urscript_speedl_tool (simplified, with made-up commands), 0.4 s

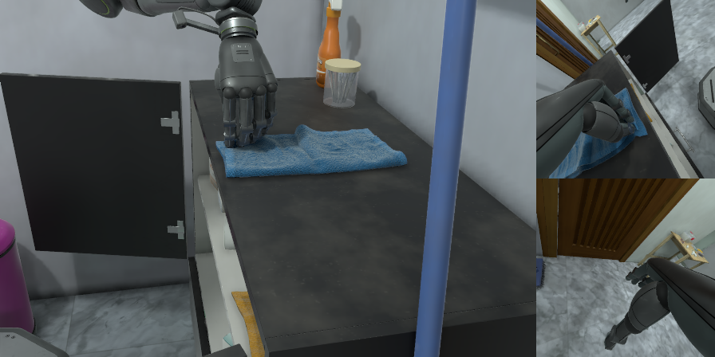R -255 292 -121, 0 100 0, 88 0 -47, 114, tips 18 -13 147, 25 124 148, 5 125 149, -15 125 145, -33 123 122. L -46 337 801, -1 100 2, -22 -2 97, 0, tips 18 -44 149, 25 -62 150, 5 -59 150, -15 -58 145, -33 -60 130. Camera 1162, 2 46 89, 100 -4 0

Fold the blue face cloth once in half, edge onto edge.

right: speedl(in_tool([0.000, 0.000, 0.000, 0.00, 0.00, 0.00]), a=5)
right: rq_move(0)
right: set_thumb([0.000, 0.000, 0.000])
right: set_index([0.000, 0.000, 0.000])
right: set_middle([0.000, 0.000, 0.000])
right: set_ring([0.000, 0.000, 0.000])
right: set_little([0.000, 0.000, 0.000])
left: speedl(in_tool([-0.001, -0.006, -0.035, 0.00, 0.00, 0.00]), a=5)
left: rq_move(255)
left: set_thumb([0.001, -0.011, -0.007])
left: set_index([0.000, 0.006, -0.003])
left: set_middle([0.000, 0.003, -0.002])
left: set_ring([0.000, 0.000, 0.000])
left: set_little([0.000, 0.000, 0.000])
